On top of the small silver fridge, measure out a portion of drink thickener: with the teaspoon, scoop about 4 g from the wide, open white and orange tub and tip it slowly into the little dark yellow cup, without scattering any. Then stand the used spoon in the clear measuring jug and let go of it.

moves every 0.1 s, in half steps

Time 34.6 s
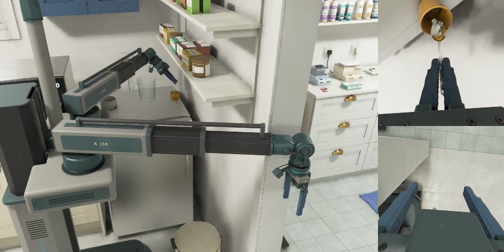C528 R587698470500600500523500403080e563635473 L477683747564576505521476595006e429635719

L496490501498488494500
L497490502498488494500
L497490502498488494500
L496490501498490494500
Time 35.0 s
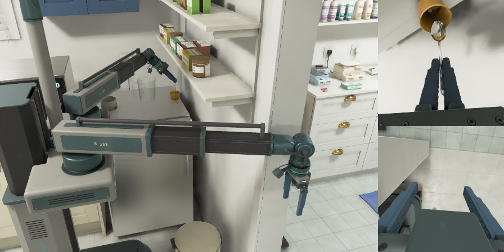C528 R587698470500600500523500403080e563635473 L476682747567574510510477597006e427635717

L497490500498490494500
L498490501498488494500
L497490502498488494500
L496492501499490496500
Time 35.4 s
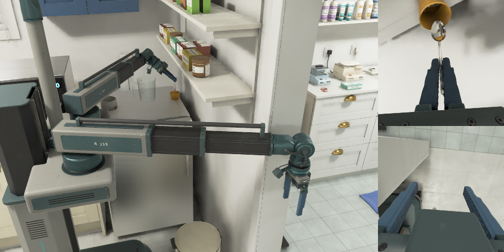C528 R587698470500600500523500403080e563635473 L476680748569571514501479598006e426635715

L497492500498492497500
L499494498498494497500
L497494500499496498500
hold
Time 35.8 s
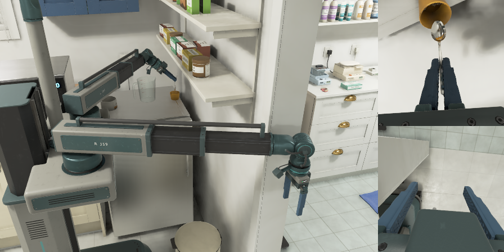C528 R587698470500600500523500403080e563635473 L476680748569570516497481598006e425635714

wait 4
L500496497
hold
hold
hold
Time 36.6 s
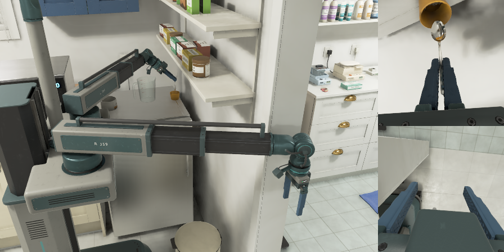C528 R587698470500600500523500403080e563635473 L476679748569570517496481598006e426635714

L470496491
L442496484
L430494481
L436496484
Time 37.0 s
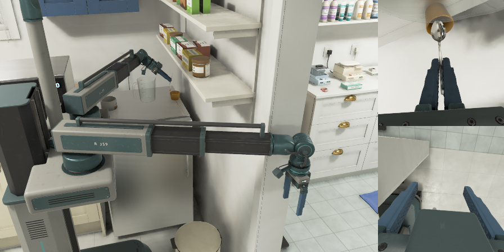C528 R587698470500600500523500403080e563635473 L466679746570570517496481598006e417635711

L461496490500500500500
L486496495
hold
hold
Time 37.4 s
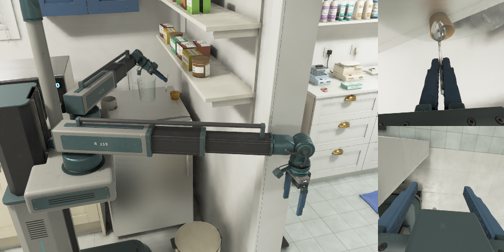C528 R587698470500600500523500403080e563635473 L461679744570570517496481598006e413635710

R499494498 L497494500
R499486498e500488500 L497484500e499488498
R499472498e500474500 L499470498e499474498
R499458498e500462500 L498456497e500462497
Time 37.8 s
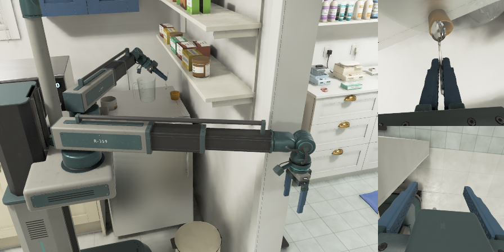C528 R588694470500600500523500403080e563632473 L461675744570570517496481598006e413632710

R499446498e500456500 L498446497e498456497
R497438500e500456500 L499438498e493456498
R497438500e500456500 L499440498e495456496
R499442498e500456500 L497446500e499456498
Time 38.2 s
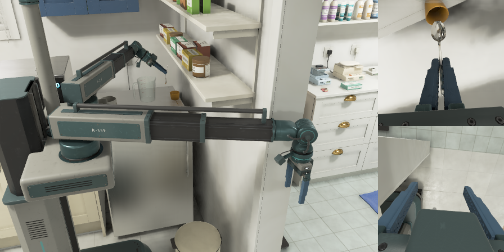C528 R587685470500600500523500403080e563622473 L461666744571568517496480598006e412622709

R499440498e500456500 L497446500e499456498
R498440497e499456498 L499444498e499456498
R498440497e499456498 L498446497e498456497
R499442498e500456500 L498448497e499456498
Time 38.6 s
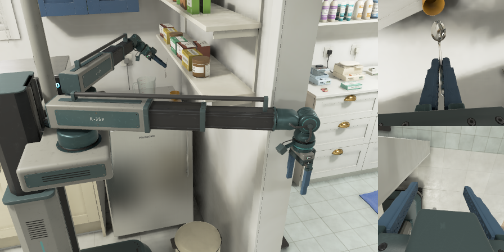C528 R588674470500600500523500403080e563612473 L461654744571569517496480598006e412612709

R499440498e500456500 L499446498e499456498
R497440500e500456500 L499446498e499456498
R497446500e500456500 L497452500e502456499
R499458498e500462500 L496464498e506462501
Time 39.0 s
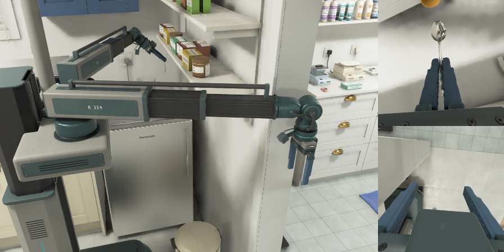C528 R588664470500600500523500403080e563602473 L461645745570569517496480598006e412602710

R499476498e500480500 L499480498e504480499
hold
L499498498
hold
hold
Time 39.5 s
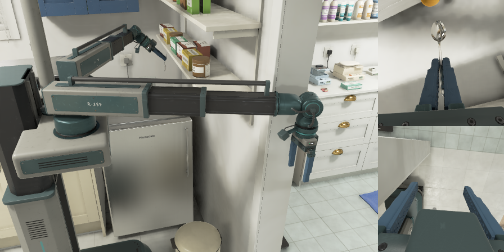C528 R588663470500600500523500403080e563600473 L461644744570570517496481598006e413600710

L480502503501500504500
L462510510499500508500
L440518514497500512500
L424524513495502516500
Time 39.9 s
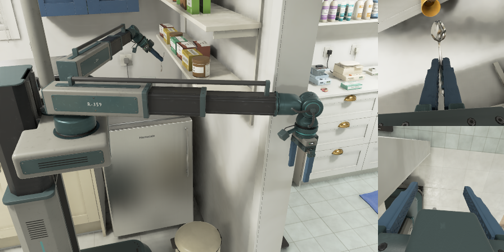C528 R588663470500600500523500403080e563600473 L456646746566573516497481598006e409600712

L417526507492502519500
L416526502489500519500
L432518497488500514500
L451512495490500510500
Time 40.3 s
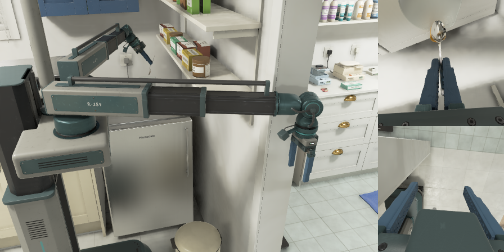C528 R588663470500600500523500403080e563600473 L437652748555583510500488599006e400600717

L474506495495500506500
hold
hold
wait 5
R498500497 L499500498
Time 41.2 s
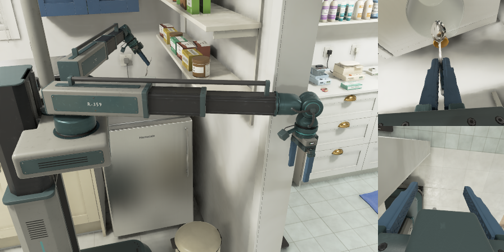C528 R588663470500600500523500403080e563600473 L434653747553585508500491600006e399600718

R498510497e499512498 L497510500e500512503
R499522498e500524500 L497522500e500524503
R499534498e500536500 L499534498e500536503
R499544498e500542500 L499544498e504542502
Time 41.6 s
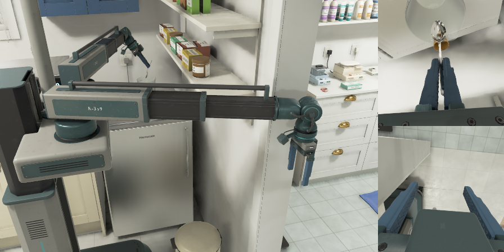C528 R588666470500600500523500403080e563605473 L434657748553585508500491600006e399605718

R499554498e500544500 L498554497e507544502
R499554498e500544500 L498552497e505544504
R499554498e500544500 L499550498e504544502
R499556498e500544500 L499550498e502544503
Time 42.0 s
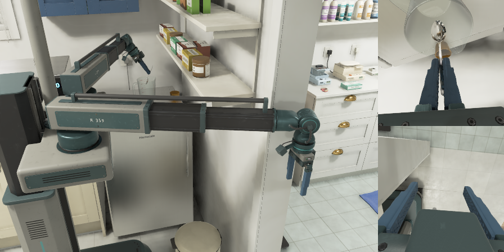C528 R588678470500600500523500403080e563615473 L434669747551586508500491600006e400615718

R497554500e500544500 L499548498e502544503
R497556500e498544501 L499550498e502544503
R499556498e500544500 L499550498e502544503
R498554497e500544500 L499550498e501544502
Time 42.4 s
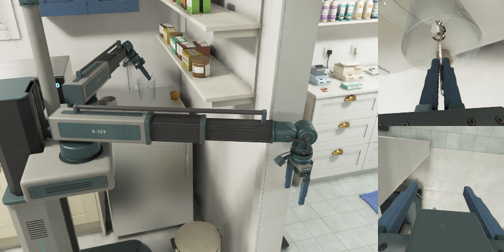C528 R588688470500600500523500403080e563625473 L434679748551586508500491600006e400625718

R498554497e499544498 L498550497e500544503
R499554498e500544500 L496548498e500544503
R499552498e500544500 L497546500e500544503
R499546498e500544500 L499540498e497544502
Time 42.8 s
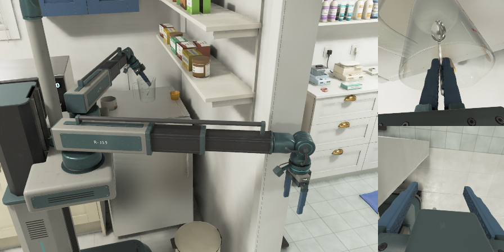C528 R588698470500600500523500403080e563635473 L434689748551585508500491600006e400635718

R499532498e500534500 L499528498e496534501
R499514498 Le497516502
hold
hold
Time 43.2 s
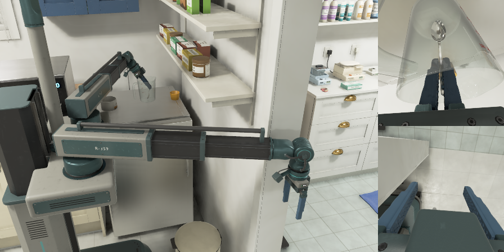C528 R588702470500600500523500403080e563639473 L434693748553584508500491600006e399639718

hold
hold
L499498498500500500518
hold
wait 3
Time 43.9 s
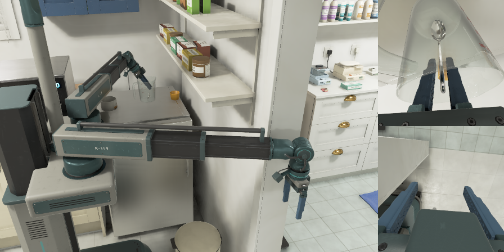C528 R588702470500600500523500403080e563639473 L434693748553585508500491600024e399639718

hold
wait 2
R499496498 L498494497
R499486498e500488500 L498484497e500488503
R499470498e500472500 L497470500e500472503
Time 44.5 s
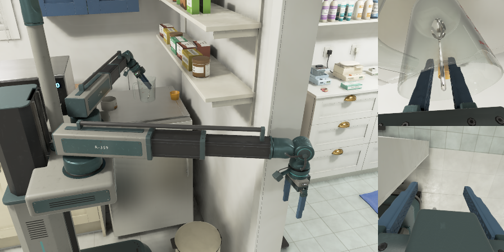C528 R588700470500600500523500403080e563638473 L434691747553585508500491600024e399638718

R499454498e500462500 L497454500e498462504
R497442500e500456500 L499444498e496456501
R497440500e498456501 L499442498e496456501
R499440498e500456500 L499442498e496456501
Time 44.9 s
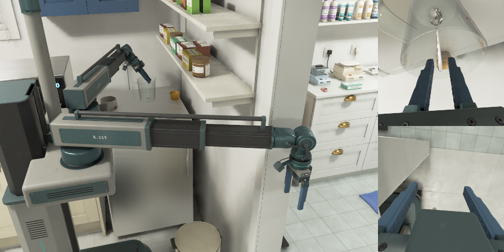C528 R587691470500600500523500403080e563629473 L434680748554584508500491600024e398629718

R499440498e500456500 L499444498e497456502
R498442497e499456498 L499446498e498456501
R498444497e499456498 L499448498e501456502
R499452498e500456500 L499456498e505456504
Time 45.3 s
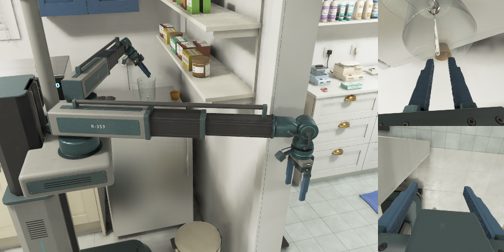C528 R587681470500600500523500403080e563619473 L434671748554584508500491600024e398619718

R499466498e500470500 L499470498e505470504
hold
hold
hold
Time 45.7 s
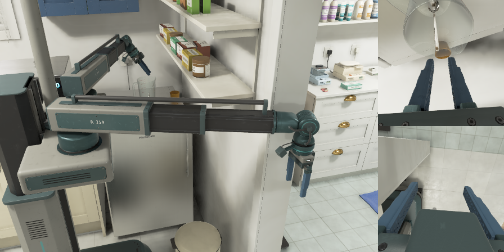C528 R588678470500600500523500403080e563615473 L434668748553585508500491600024e399615718

hold
L508498478500506500500
L518498455500514503500
R499498498 L526502429501522504500
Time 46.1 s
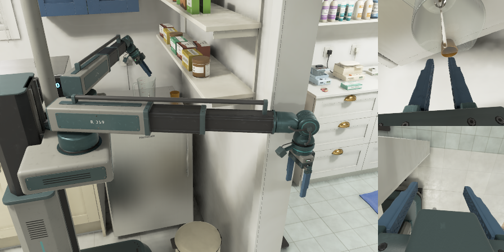C528 R587678470500600500523500403080e563615473 L436669743552585505505491599024e401615715

L530506411503530508500
L522510407504532512500
L509514414505532516500
L498514426506530518500
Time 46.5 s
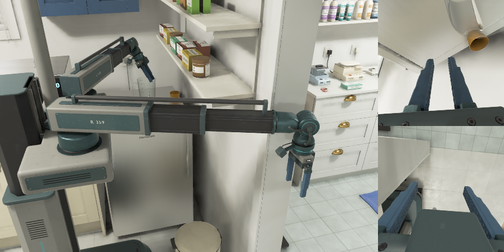C528 R588678470500600500523500403080e563615473 L441672722543590496531489594024e408615702

L491514436509530518500
L484514447512528521500
L480514455513526523500
L475512464513524523500
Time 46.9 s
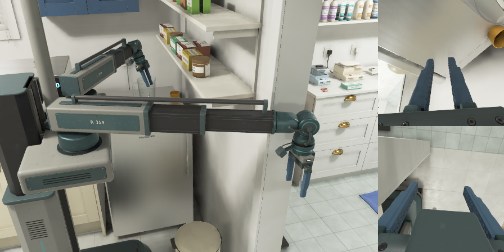C528 R588678470500600500523500403080e563615473 L438675711527596497552488585024e414615691

L472510471514524522540
L470508481516524523540
L469504486517522522540
L468502492518522524540
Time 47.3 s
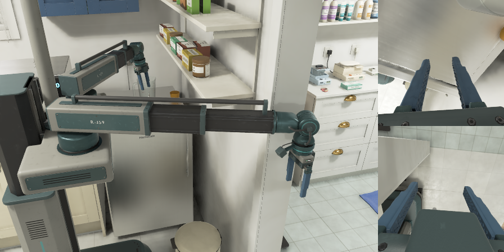C528 R588678470500600500523500403080e563615473 L431677708511599506568488573045e417615682

L466498496518520524540
L470494503520520522527
L469490506520520522500
L470486511523518523500
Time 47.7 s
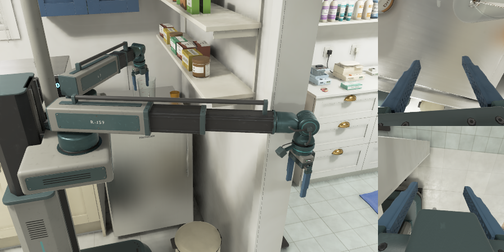C528 R588678470500600500523500403080e563615473 L425677709495598520580491560079e419615674

L471482515523518523500
L472478517523516523500
L475474520524516522500
L478470520526516520500
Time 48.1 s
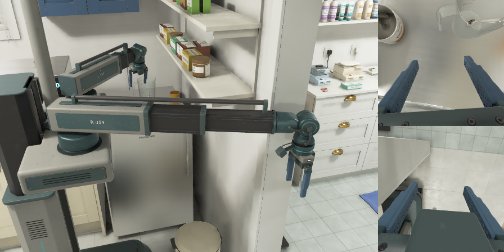C528 R588678470500600500523500403080e563615473 L419672713483591539588496548080e421615667

L480466520526514520500
L484470518521510517500
L490476513514508512500
L493486508509504505500
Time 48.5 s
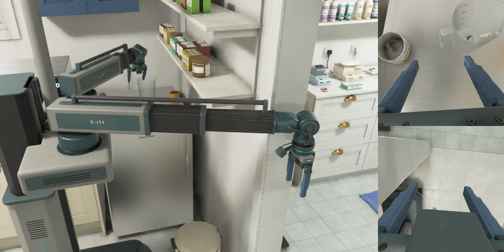C528 R588678470500600500523500403080e563615473 L417667716477582552591500541080e421615661

L496492501
hold
L499498498500500500500
hold
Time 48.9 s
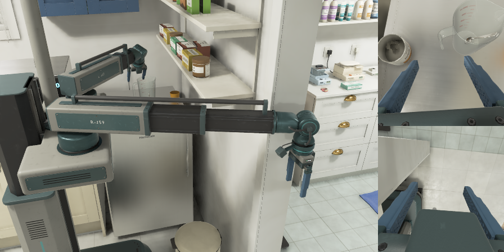C528 R588678470500600500523500403080e563615473 L417667716477582553591500541080e421615661

hold
hold
hold
hold
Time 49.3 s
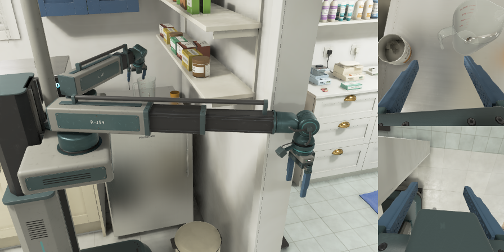C528 R588678470500600500523500403080e563615473 L417667716477582552591500541080e421615661

hold
hold
hold
hold
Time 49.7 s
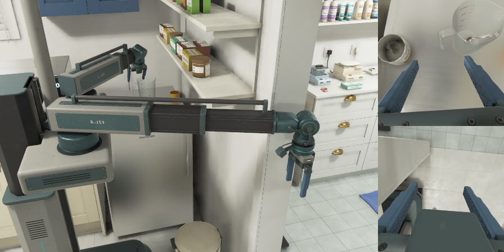C528 R588678470500600500523500403080e563615473 L417667716477582552591500541080e421615661

done
